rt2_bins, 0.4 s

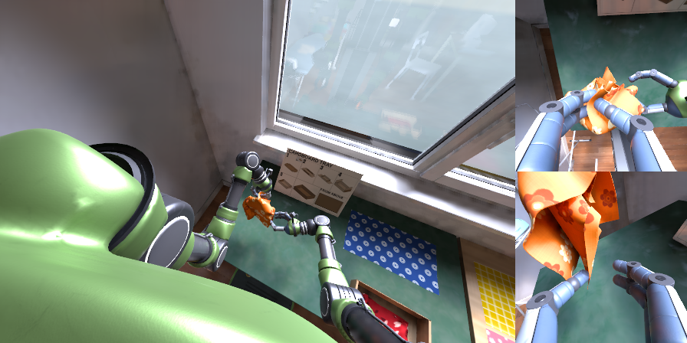R 407 90 121, 11 88 -45, 93 -25 -26, 33, tips 0 -26 146, 12 25 147, -12 24 147. L 437 182 256, 0 0 -100, -14 -99 0, 0, tips 0 -1 142, 12 -13 146, -12 -16 144. Base. Camera 98 33 1010, 50 25 -83, 45 -89 0

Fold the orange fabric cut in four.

0 130 136 123 128 128 128 187 128 128 128 128 128 128 128 128 128 128 128 128 128 128 128 255 128 128 128 128 128 128 128 128 128 128 128 128
